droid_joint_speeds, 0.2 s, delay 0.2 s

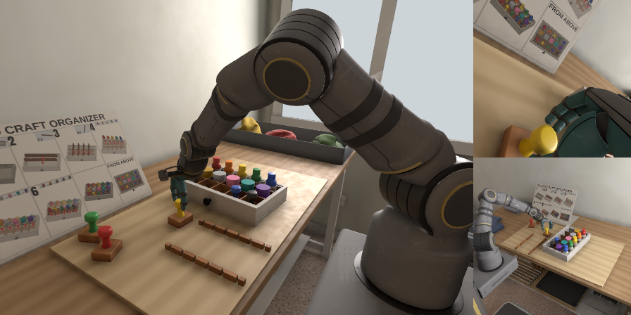R joints -40 47 -48 102 41 15 4, 571 -36 70, 1 0 -100, 86 -51 0, 40, tips 12 13 104, 18 66 105, 3 65 105. Torso joints 506. Base. Camera 117 445 421, 48 -81 -32, -85 -52 4

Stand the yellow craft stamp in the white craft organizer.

[0.00, 0.00, 0.00, 0.00, 0.00, 0.00, 0.00, 0.71, 0.005, 0.036, -0.005, -0.003, -0.013, -0.002, -0.001, -0.004, 0.000, 0.000, 0.000, 0.000, 0.00]
